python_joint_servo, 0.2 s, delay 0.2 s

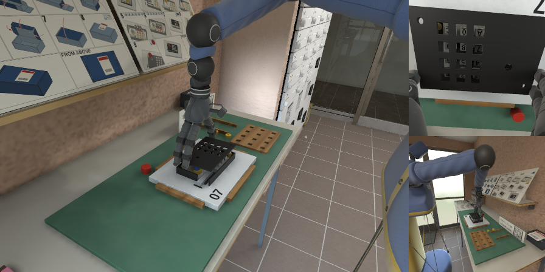R joints 103 37 -115 117 -71 2 77, 655 -167 83, -2 0 -100, -1 100 0, 152, tips 0 -102 171, 15 101 172, -15 100 172. Torso joints 715. Base. Camera 289 493 522, 41 -79 -46, -87 -49 6
arm.servo_j([1.790, 0.645, -2.003, 2.045, -1.234, 0.035, 1.352])
arm.gripper.move(0.152)
arm.move_thumb(0.000, -0.102, 0.171)
arm.move_index(0.015, 0.101, 0.172)
arm.move_middle(-0.015, 0.100, 0.172)
torso.move(0.715)
base.move(0.000, 0.000, 0.000)

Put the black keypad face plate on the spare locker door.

arm.servo_j([1.781, 0.650, -2.002, 2.061, -1.221, -0.007, 1.372])
arm.move_thumb(0.000, -0.084, 0.179)
arm.move_index(0.015, 0.085, 0.179)
arm.move_middle(-0.015, 0.087, 0.178)
